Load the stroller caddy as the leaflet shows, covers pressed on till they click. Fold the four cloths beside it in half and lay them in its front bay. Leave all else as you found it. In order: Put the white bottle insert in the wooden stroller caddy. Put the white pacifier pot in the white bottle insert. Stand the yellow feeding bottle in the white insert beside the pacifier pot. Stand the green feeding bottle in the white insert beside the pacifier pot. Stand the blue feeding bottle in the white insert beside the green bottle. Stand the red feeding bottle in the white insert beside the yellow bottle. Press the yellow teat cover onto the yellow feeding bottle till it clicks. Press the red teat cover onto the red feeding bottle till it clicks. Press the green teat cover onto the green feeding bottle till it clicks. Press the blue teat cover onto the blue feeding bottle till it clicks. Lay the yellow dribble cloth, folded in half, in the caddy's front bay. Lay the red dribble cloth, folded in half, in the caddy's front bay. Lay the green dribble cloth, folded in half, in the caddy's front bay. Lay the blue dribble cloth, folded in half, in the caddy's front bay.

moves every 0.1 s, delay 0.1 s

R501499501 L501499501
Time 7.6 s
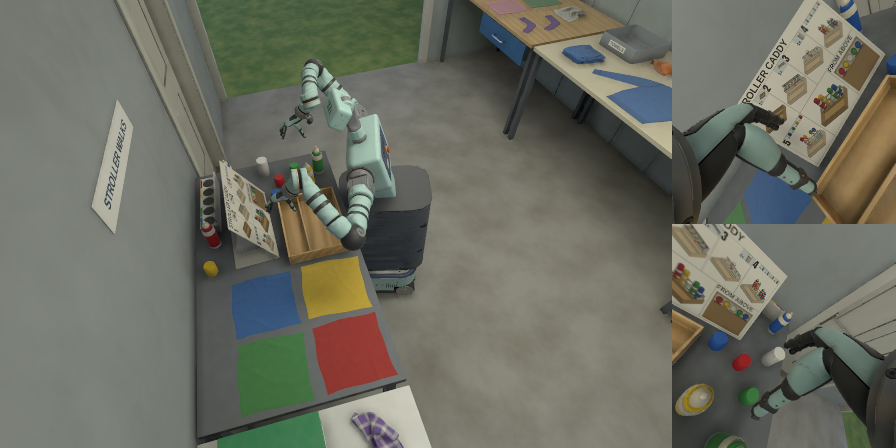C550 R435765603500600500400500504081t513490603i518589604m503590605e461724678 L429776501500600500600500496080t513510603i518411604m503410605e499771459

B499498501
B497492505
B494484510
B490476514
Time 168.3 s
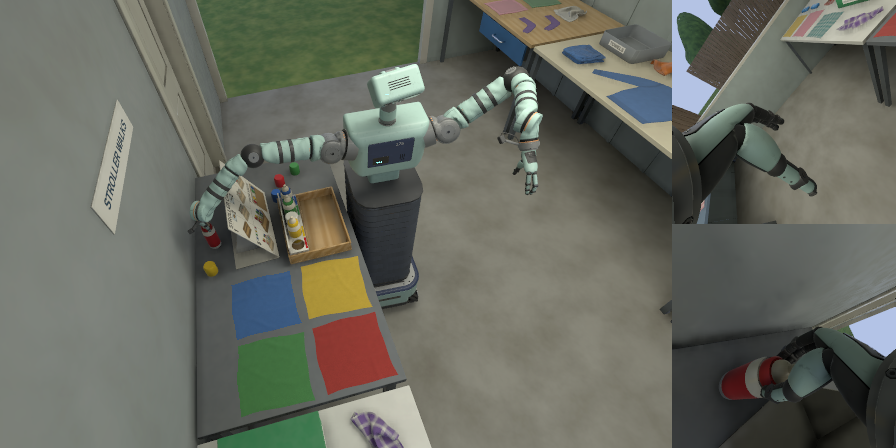C550 R340804508507600506433500574037t513511605i518561605m504561605e407729530 L647739486500600500483500598080t513510603i518411604m503410605e658698583

Rt501527494i499482495m500489497
hold
Rt502527494
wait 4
R501492501
R501485501
R500481502t502529493
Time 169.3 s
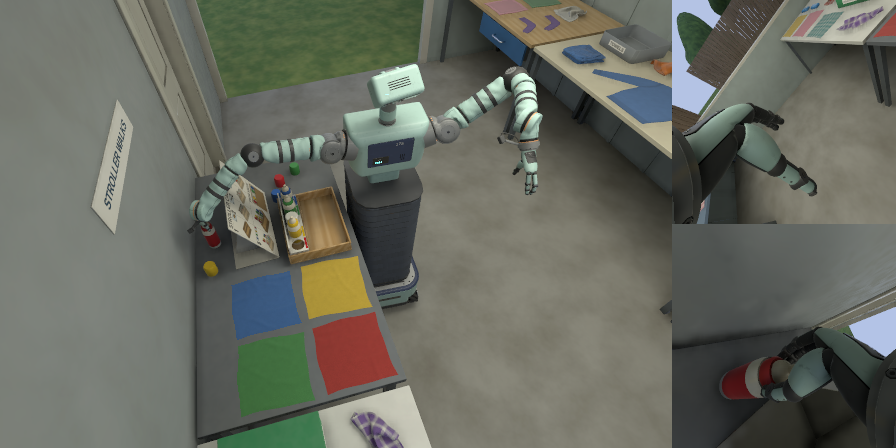C550 R340802507507600506433500574037t513511605i518560605m503560605e407727530 L647739486500600500483500598080t513510603i518411604m503410605e658698583

R500478502
R501473502
R501468501i499482495
R501466501
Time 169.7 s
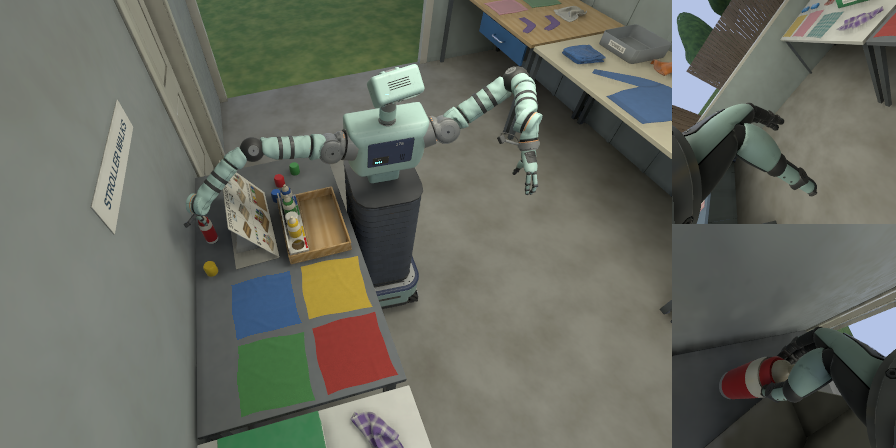C550 R340793508507600506433500574037t513511605i518560605m503561606e408722532 L647738486500600500483500598080t513510603i518411604m503410605e658698583

R501466502
R501466502
R501466502499499500500
R501467501499497500500
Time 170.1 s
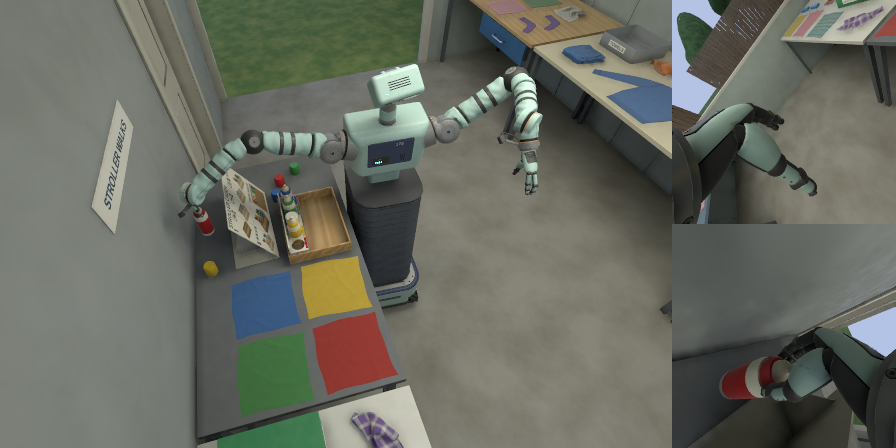C550 R340776508506600506433500574037t513511605i517561605m503561606e410713534 L647739486500600500483500598080t513510603i518411604m503410605e658698583

R502470501500494500500
R503471500500493500500
R504470500500494500500
R503470501500494500500
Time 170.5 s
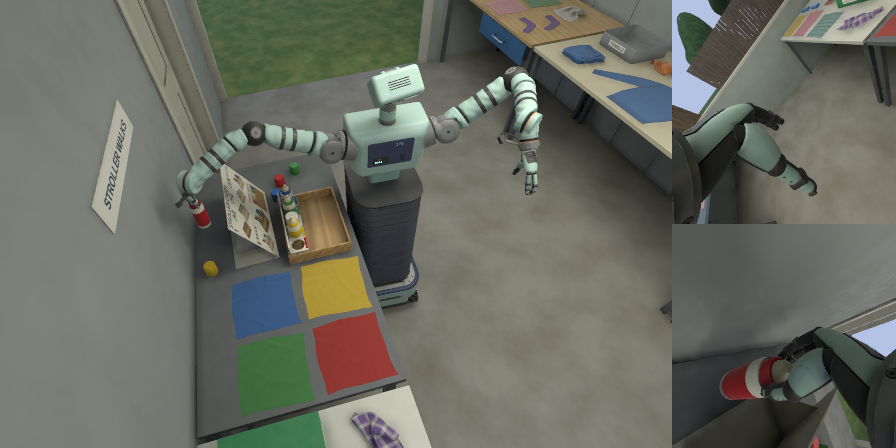C550 R341765507506600506427500568037t513511605i517561605m503561606e412708537 L647739487500600500483500598080t513510603i518411604m503410605e658698583

R503471501500493500500
R503471500500493500500
R503471500500493500500
R505471501500493500500e503493508
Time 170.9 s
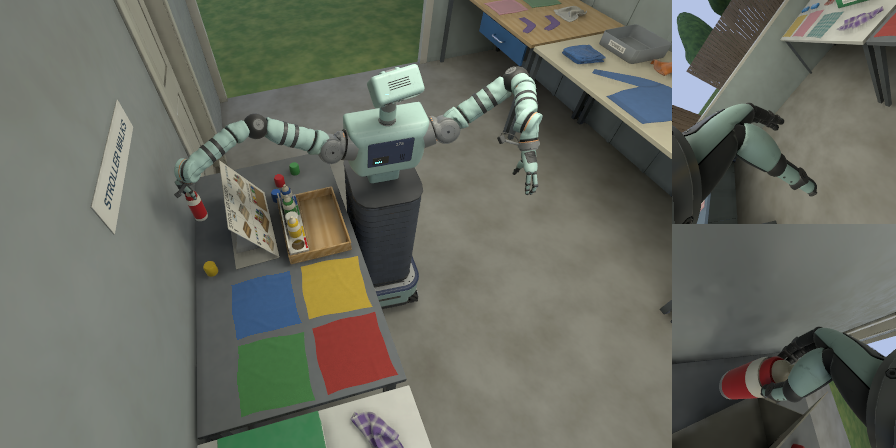C550 R342751506505600507419500559037t513511605i517561605m503561606e415701540 L647739487500600500483500598080t513510603i518411604m503410605e658698583

R506472502500493500500
R506473502500493500500
R507472502499493500500
R507472501499493500500
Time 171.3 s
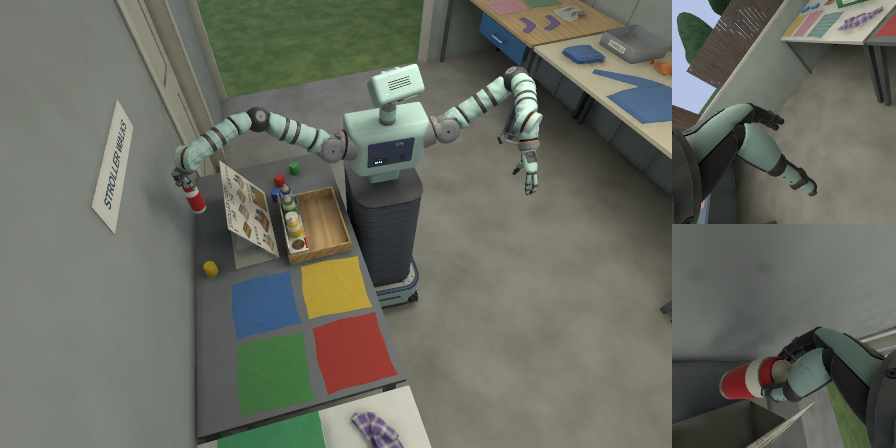C550 R344741506504600508414500551037t513511605i517561605m503561606e417698544 L647739487500600500483500598080t513510603i518411604m503410605e658698583

R506475501500493500500
R504484502t501529493
hold
R501498502500499500500
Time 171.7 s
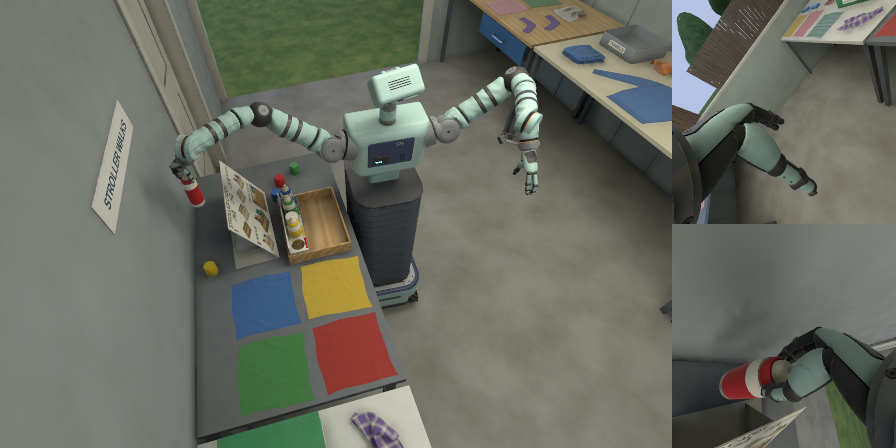C550 R346733506503600508410500544037t513511605i517560605m503561606e419695546 L647739487500600500483500598080t513510603i518411604m503410605e658698583

R500499501
hold
hold
hold
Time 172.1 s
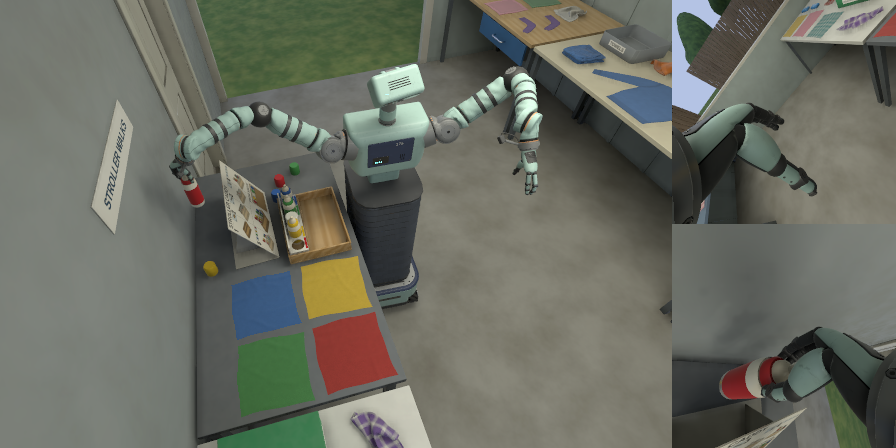C550 R346733506503600508410500543037t513511605i517560605m503561606e419695547 L647739486500600500483500598080t513510603i518411604m503410605e658698583

hold
B503503497
R501498502 B511512488
B522523478
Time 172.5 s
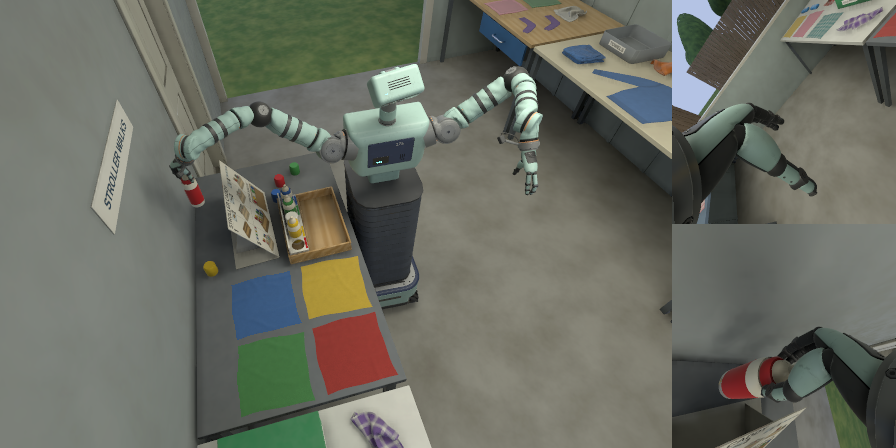C550 R346733507504600508410500544037t513511605i517560605m503561606e419695547 L646738485501600500483500599080t513510603i518411604m503410605e658698582

R508495498 B529530471
B530531469
B526527474
B517517483
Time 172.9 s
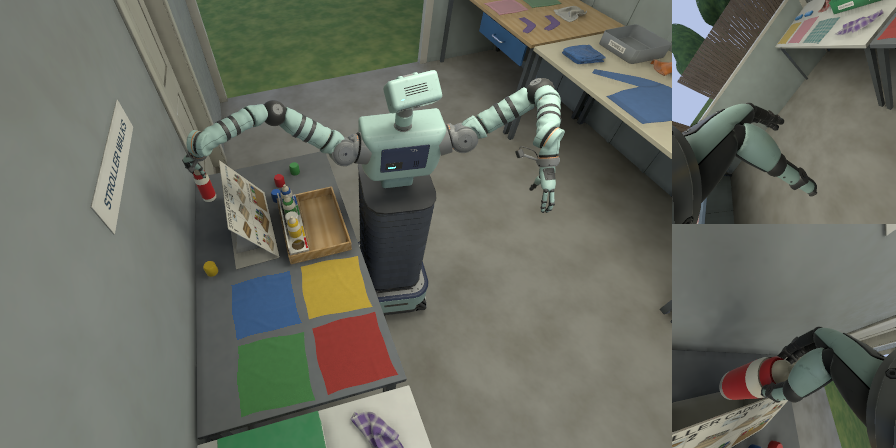C550 R360732512503600508415499552037t513511605i517560605m503561606e434695547 L657740462499600501493499600080t513510603i518411604m503410605e676698558

B506506491
B501501491
B502502482
B505504470
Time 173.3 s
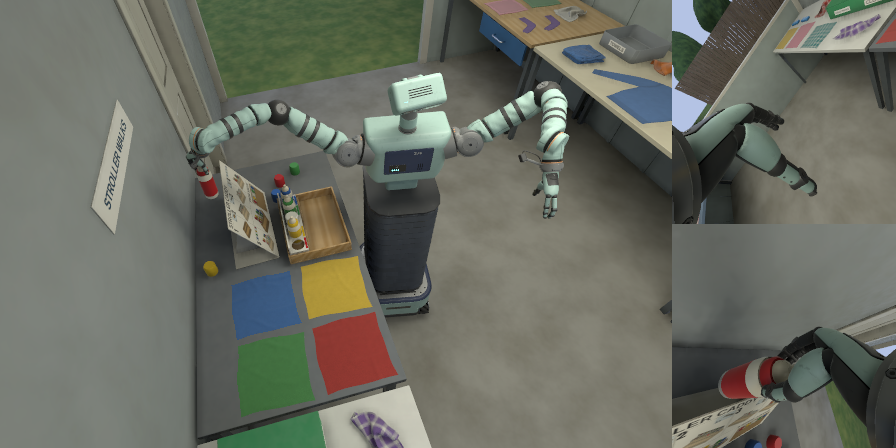C550 R356733522505600507417500556037t513511605i517560605m503561606e436695550 L651737459501600500497500600080t513510603i518411604m503410605e677697552

B507506459
B508507450
B509508442
B510508435
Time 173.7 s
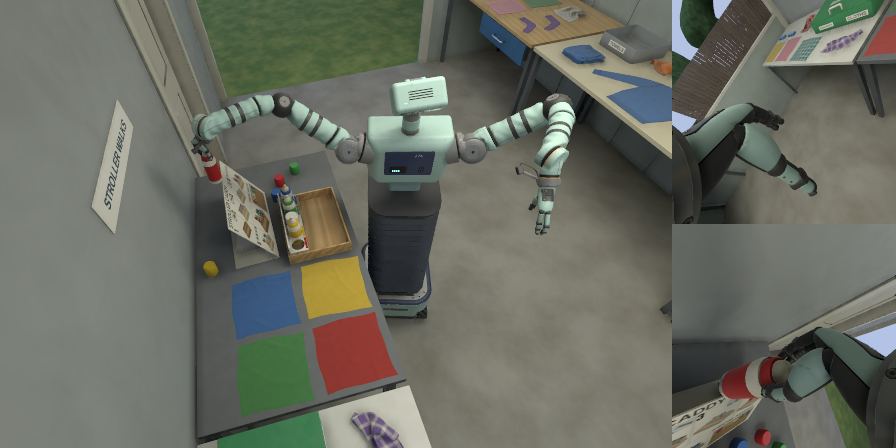C550 R358732546505600507426499568037t513511605i517560605m503561606e439695564 L640739440500600500512500599080t513510603i518411604m503410605e678698529

B511508430
B512509426
B512510424
B512510424
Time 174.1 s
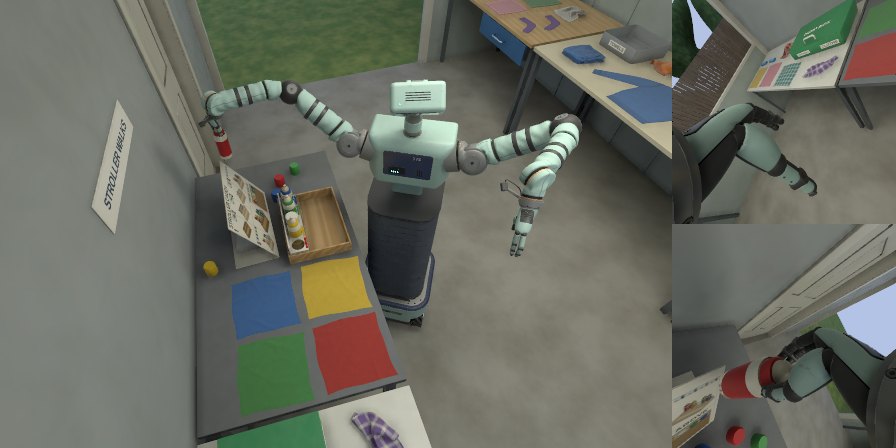C550 R363733582507600505441500581037t513511605i517560605m503561606e445695580 L619739422500600500531500595080t513510603i518411604m503410605e675698505

B512510426
B512509428
B511509433
B509508440
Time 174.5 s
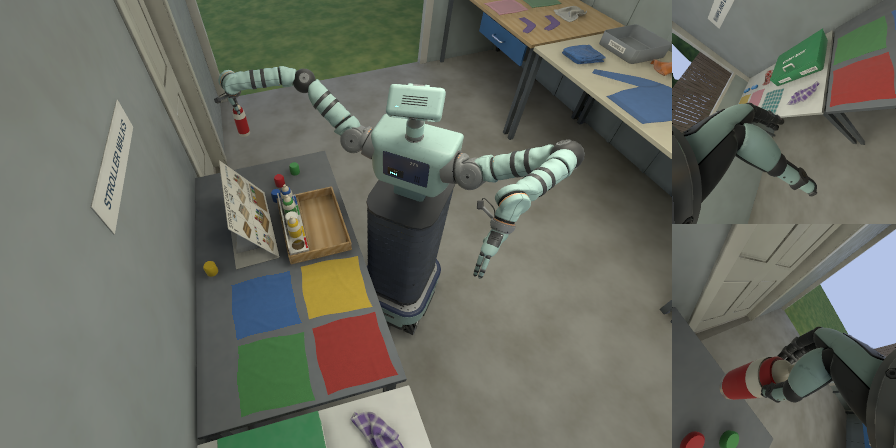C550 R378732619507600504461500592037t513511605i517560605m503561606e457695599 L591739405500600500552500585080t513510603i518411604m503410605e664698474

B508507447
B507506457
B506504467
B504503477
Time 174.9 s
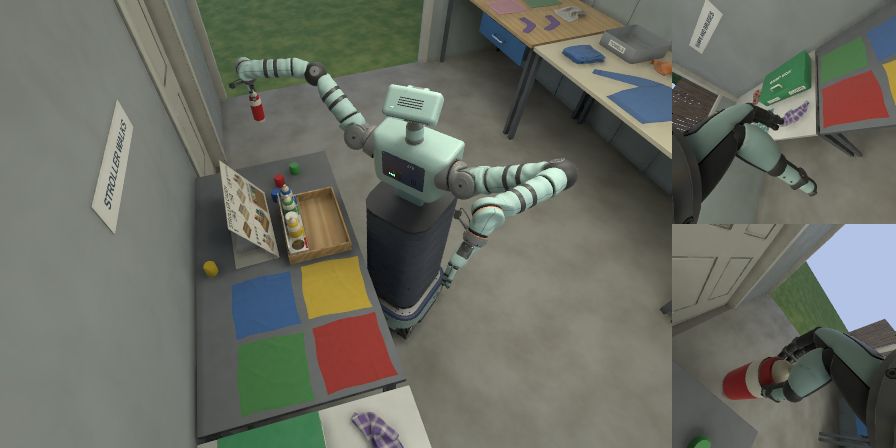C550 R393732643508600502476500597037t513511605i517560605m503561606e470695612 L568739398500600500565500576080t513510603i518411604m503410605e649698450

B502502488
hold
hold
hold
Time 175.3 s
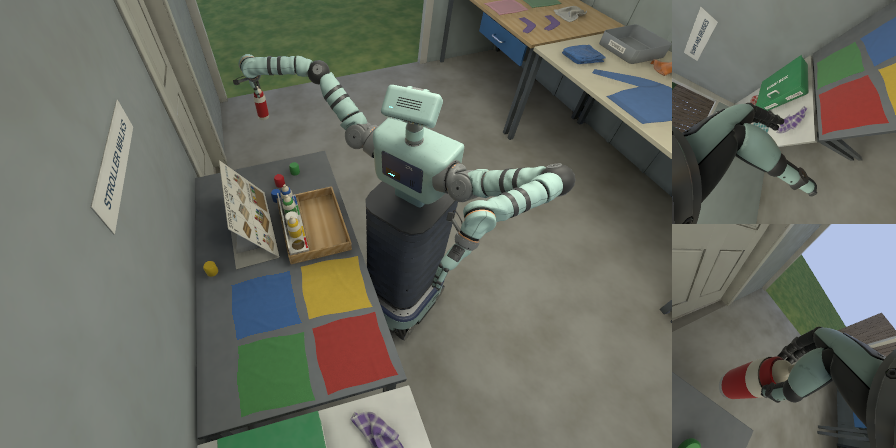C550 R395733646508600502478500598037t513511605i517560605m503561606e472695614 L565739397500600500567500574080t513510603i518411604m503410605e647698448

hold
hold
hold
hold
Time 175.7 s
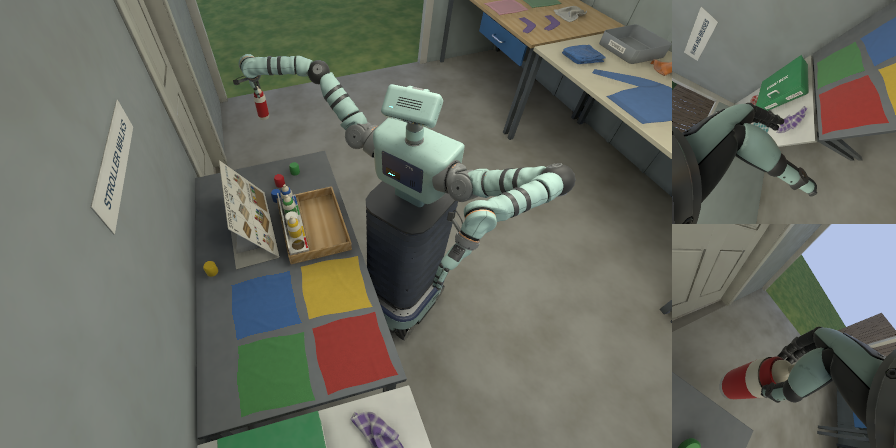C550 R395733646508600502478500598037t513511605i517560605m503561606e471695614 L565739397500600500567500574080t513510603i518411604m503410605e647698448

hold
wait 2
R500503491500493500500
R499506480500487500500
R499507476500485500500
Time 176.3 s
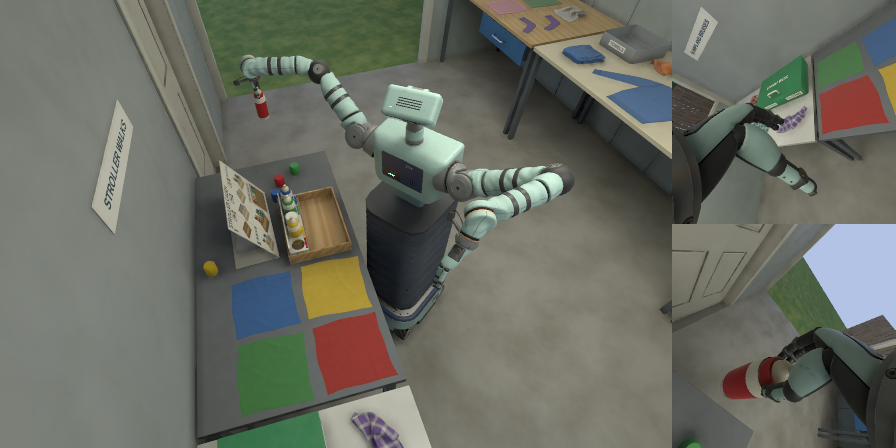C550 R395734643508600503471499596037t513511605i517560605m503561606e474693614 L565739397500600500567500574080t513510603i518411604m503410605e648698448

R499507476499485500500
R499508476499485500500
R499508476499485500500
R499507476499484500500
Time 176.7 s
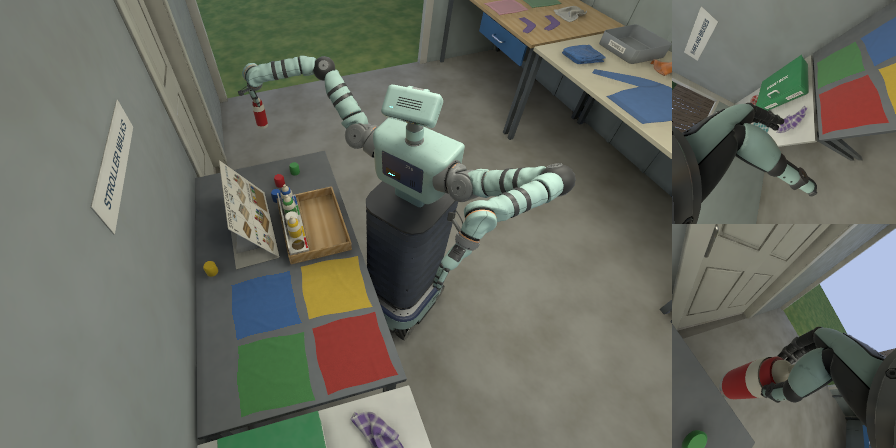C550 R394738631507600505450499587037t513511605i517560605m503561606e478692616 L565739397500600500567500574080t513510603i518411604m503410605e648698448

R498507477499484499500
R498507477499485499500
R499508476499485500500
R499508476500485500500
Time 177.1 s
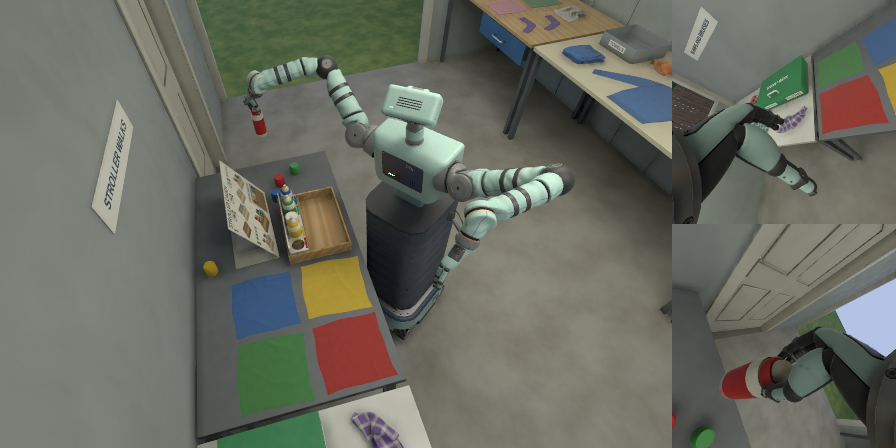C550 R393741620506600506431500572037t513511605i517560605m503561606e480692617 L565739397500600500567500574080t513510603i518411604m503410605e648698448

R499507477500485500500
R499507477499485500500
R499508477499485500500
R499508476499485500500
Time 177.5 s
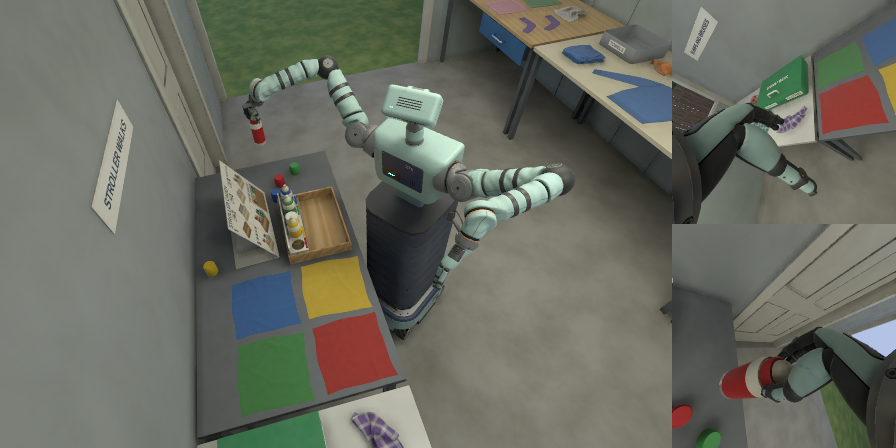C550 R392745608505600508416500554037t513511605i517560605m503561606e480694619 L565739397500600500567500574080t513510603i518411604m503410605e648698448

R499507476499485500500e494509504
R498507477499484500500
R499507476499485500500
R504505473500487499500
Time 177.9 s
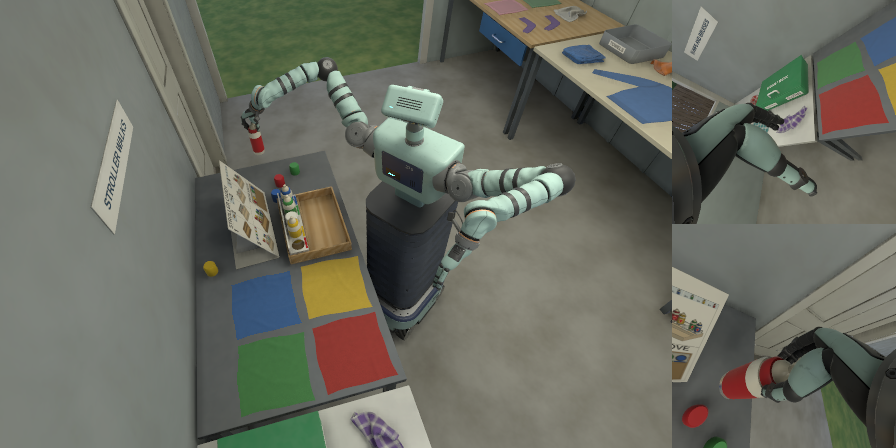C550 R391749597502600508405500532037t513511605i517560605m503561606e478697620 L565739397500600500567500574080t513510603i518411604m503410605e647698448

R509502470500489499500
R511501469499490500500
R511501469499491500500
R511501469499491500500
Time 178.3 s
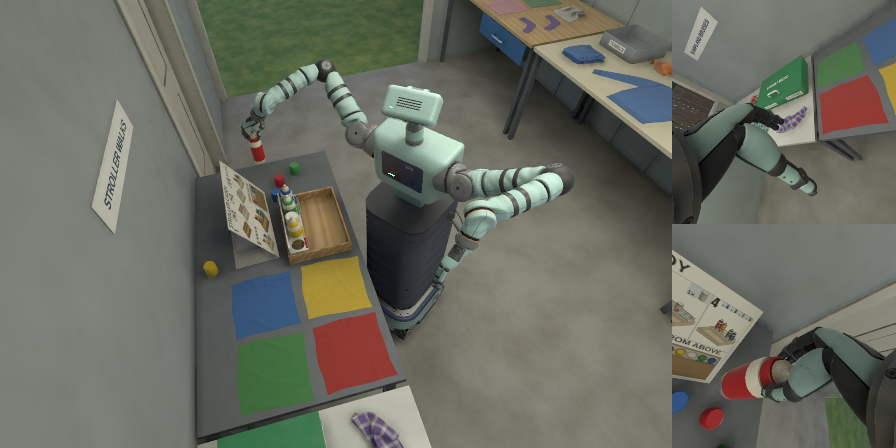C550 R395751582501600509401500516037t513511605i517560605m503561606e477697620 L565739397500600500567500574080t513510603i518411604m503410605e648698448

R511501469500490500500t500529492i500482495
R511501469500490500500
R510501469499490500500
R511501469499490499500e484511496
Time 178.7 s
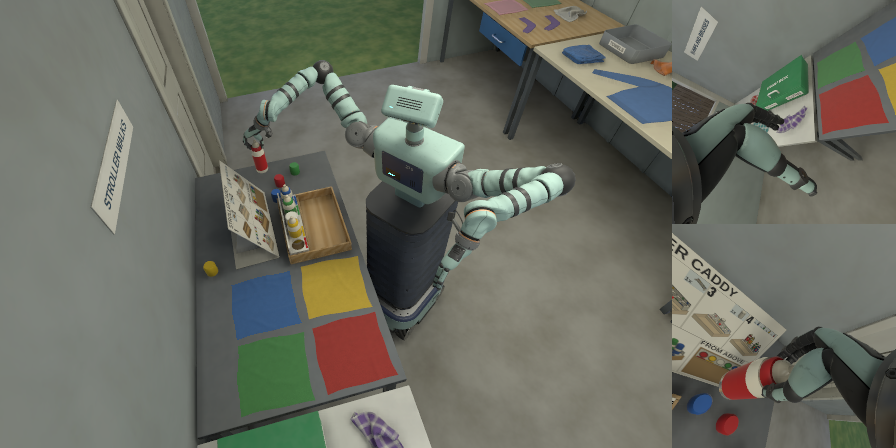C550 R399752568500600510400500501037t511511604i518560605m503561606e473699618 L565739397500600500567500574080t513510603i518411604m503410605e647698448

R511501469499490499500
R511501469499490500500t503529493
R511500469500490500500
R511500469500490500500
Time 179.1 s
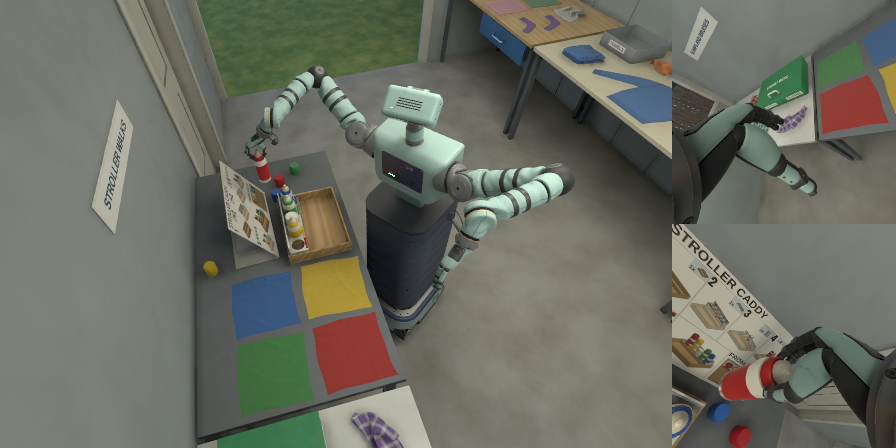C550 R404753553499600509401500485037t511511604i518560605m503561606e466703616 L565739397500600500567500574080t513510603i518411604m503410605e647698448

R510501469499491500500
R510501469499490500500
R511501469499490500500t504529493
R515500469499493500500
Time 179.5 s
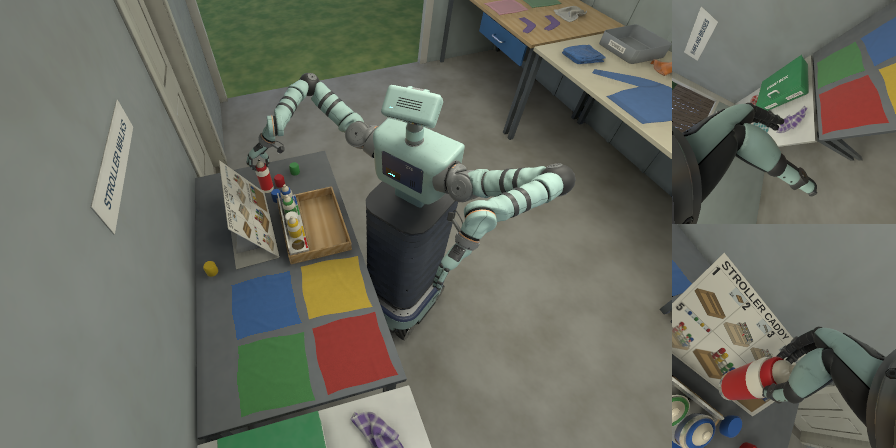C550 R407754539498600509404500472037t511511604i518560605m503561606e459708613 L565739397500600500567500574080t513510603i518411604m503410605e648698448

R519500469500495500500
R521499469500496500500
R521499469500496500500
R521500469500496500500e478518466
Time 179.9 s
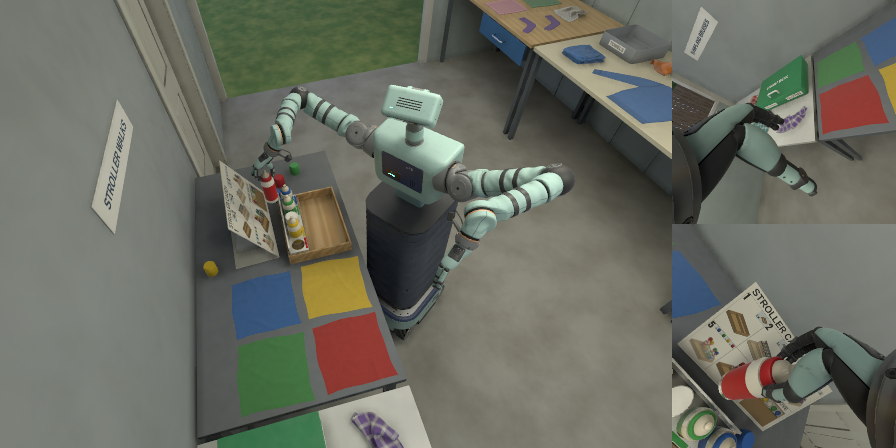C550 R416754523497600509407500463037t512511605i518560605m503561606e445721601 L565739397500600500567500574080t513510603i518411604m503410605e648698448

R521500469500496500500e481514463
R521499469500496500500e483514462
R521500469499496500500
R521500469499496500500
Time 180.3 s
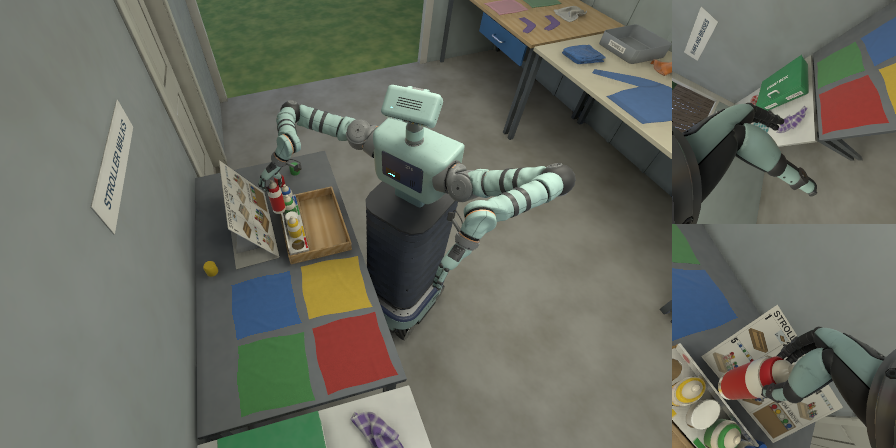C550 R425755507496600509409500458037t512511605i518560605m503561606e438726586 L565739397500600500567500574080t513510603i518411604m503410605e648697448

R521499469500496499500
R521499470500496500500t504529493
R520501472499497500500
R515512483
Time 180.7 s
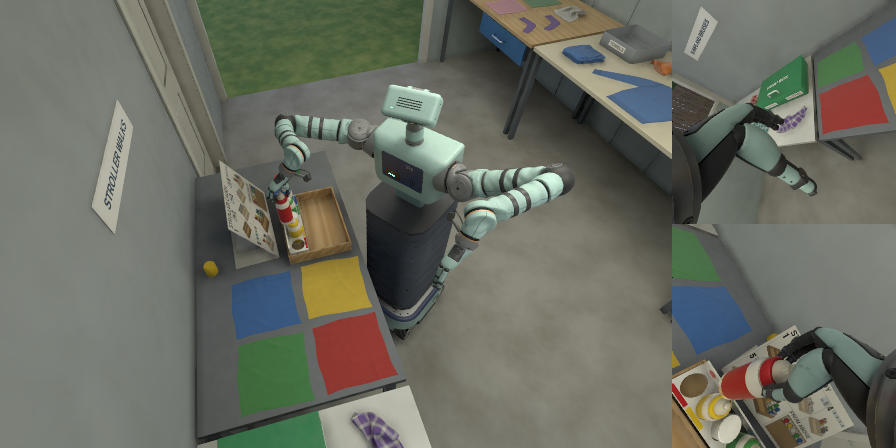C550 R433755494496600509412500453037t513511605i518560605m503561606e435727573 L565739397500600500567500574080t513510603i518411604m503410605e648697448

R510523495
R508527500
R507527501500499500500e499520493
R504526501
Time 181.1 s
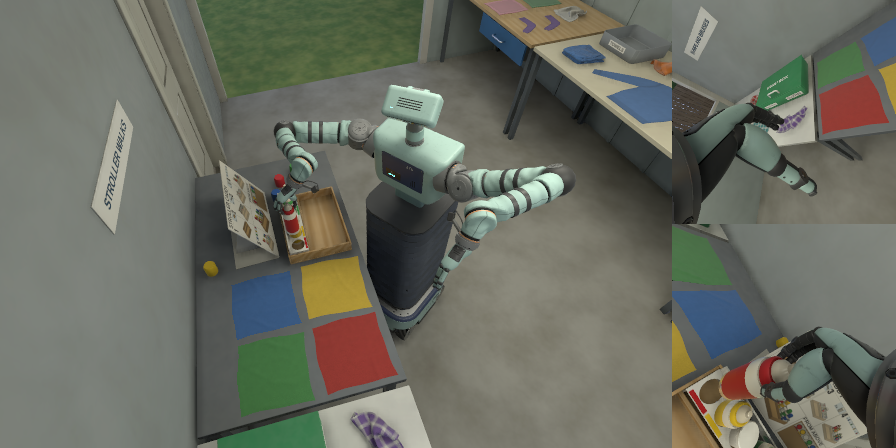C550 R438766489495600508412500452037t514511605i518560605m503560606e434734567 L565739397500600500567500574080t513510603i518411604m503410605e648697448

R501525502
R500524503
R500524503
R500524503
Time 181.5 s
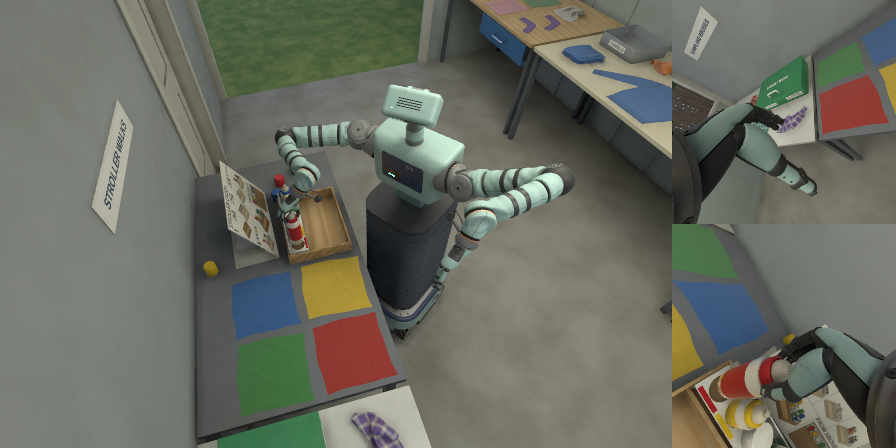C550 R439777489496600509413500451037t514511605i518560605m503560606e434740567 L565739397500600500567500574080t513510603i518411604m503410605e648697448

R500522503
R500512502
hold
R500498502
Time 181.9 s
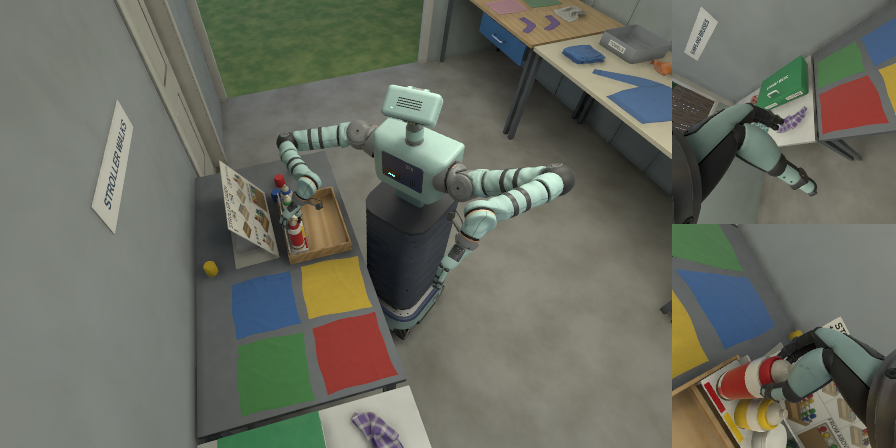C550 R439786489496600508413500451037t514511605i518560605m503560606e435746568 L565739397500600500567500574080t513510603i518411604m503410605e648697448

hold
hold
Rt501529493
hold
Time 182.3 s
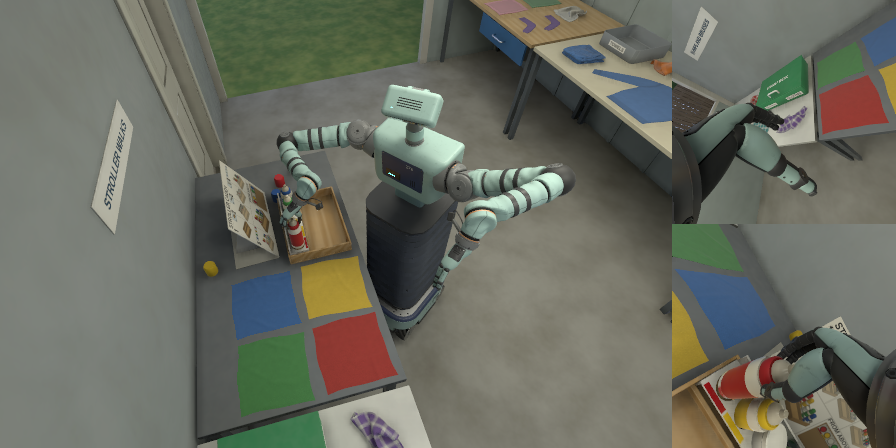C550 R439786490496600508413500451037t514511605i518560605m503560606e435745568 L565739397500600500567500574080t513510603i518411604m503410605e648697448

R499498502
hold
hold
R500498502
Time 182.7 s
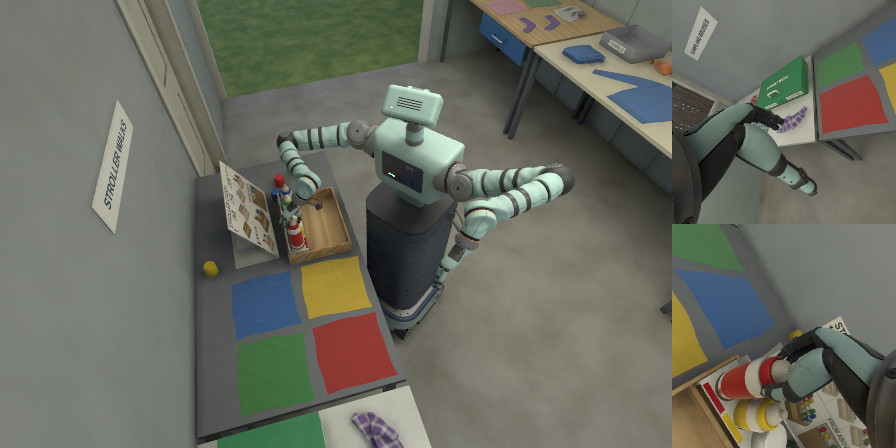C550 R439786490496600508413500451037t514511605i518560605m503560606e435745569 L565739397500600500567500574080t513510603i518411604m503410605e648697448

hold
hold
hold
R500499502
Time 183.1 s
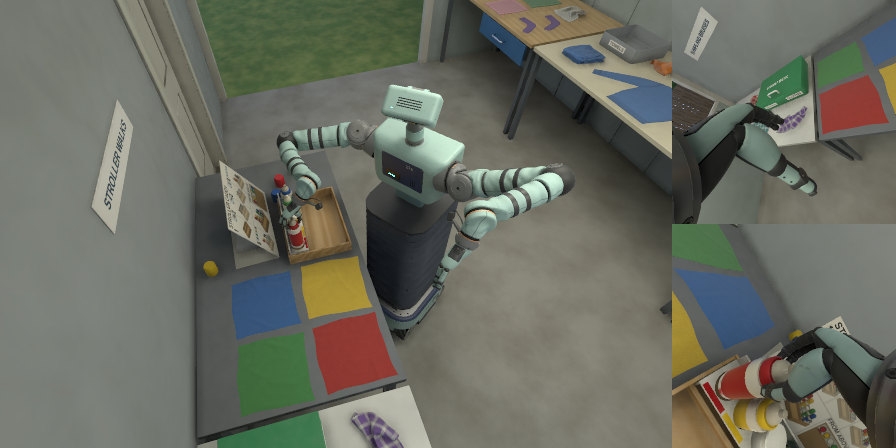C550 R439786490496600508413500451037t514511605i518560605m503560606e435745569 L565739397500600500567500574080t513510603i518411604m503410605e648697448

hold
R500499502
R500501502
R500502502
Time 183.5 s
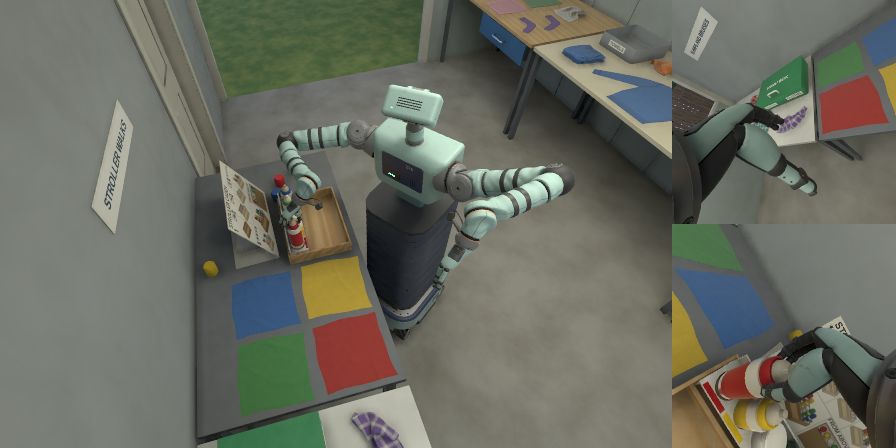C550 R439786490495600508413500451037t514511605i518560605m503560606e435746569 L565739397500600500567500574080t513510603i518411604m503410605e648697448

R500503501
R500504501500500501500
R500504502
R501504502
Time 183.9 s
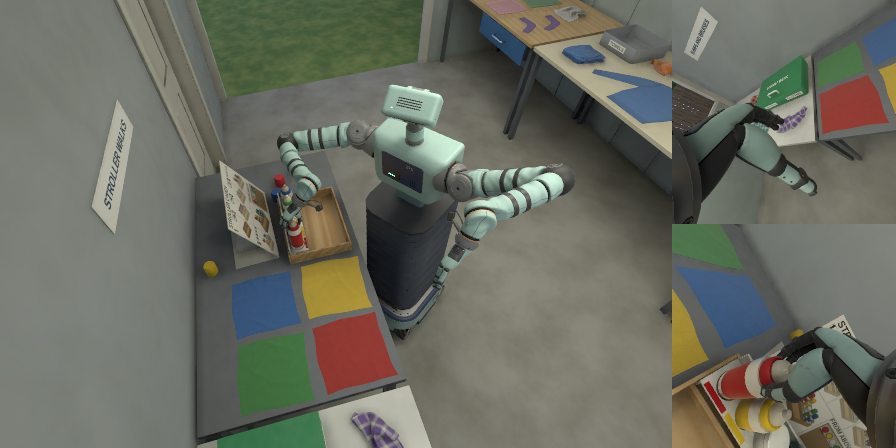C550 R439789490495599509413500451037t514511605i518560605m503560606e435747569 L565739397500600500567500574080t513510603i518411604m503410605e648697448

R500503502
R500503502
R500504502
R500504501
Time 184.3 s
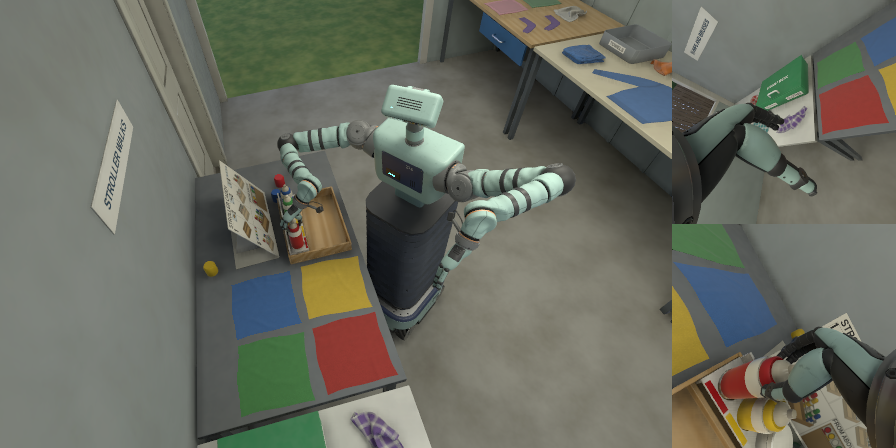C550 R439791490495599509413500451037t514511605i518560605m503560606e435748569 L565739397500600500567500574080t513510603i518411604m503410605e648697448

R500503501
R500503502
R500504502
R500504501
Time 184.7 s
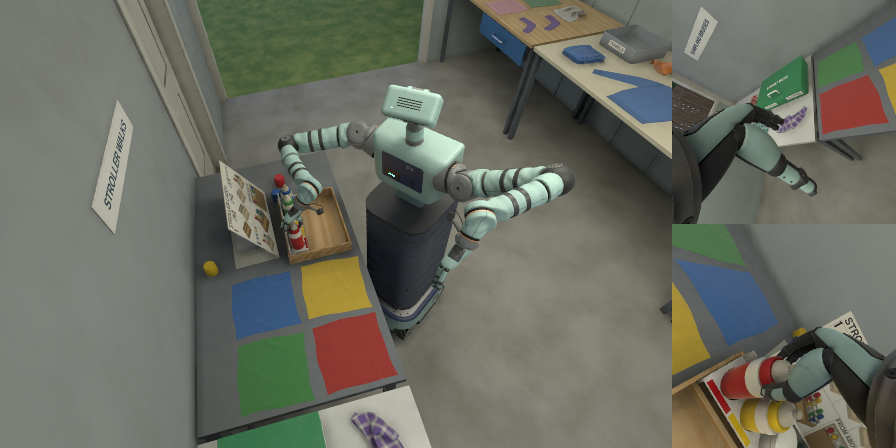C550 R439793490495599509413500451037t514511605i518560605m503560606e435750569 L565739397500600500567500574080t513510603i518411604m503410605e648697448

R500504501
R500504502t500529492i499483495
R500503502
R500503502
